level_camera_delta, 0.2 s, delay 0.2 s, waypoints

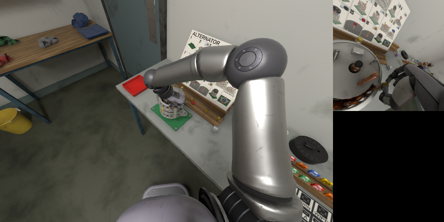R 50 458 351, 0 100 0, 100 0 -3, 3, tips 14 26 91, 16 47 93, 6 37 55, -8 34 49. Base. Head -6 54. Camera 613, 0 81 58, 100 0 0

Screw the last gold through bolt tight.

R500501503500417500507t500494500i499505499m500500502r500500502 B500500501 E505497
